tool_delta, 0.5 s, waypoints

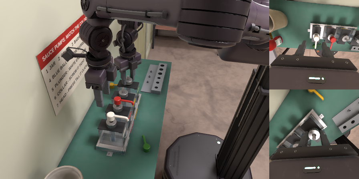R -28 565 760, 0 100 0, 77 0 64, 36. L -98 442 505, 0 100 0, 22 0 98, 51. Base. Camera 1434, 0 63 77, 100 0 0

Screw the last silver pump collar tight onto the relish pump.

R501501502500499626495 L501501499500500500500 B500500500
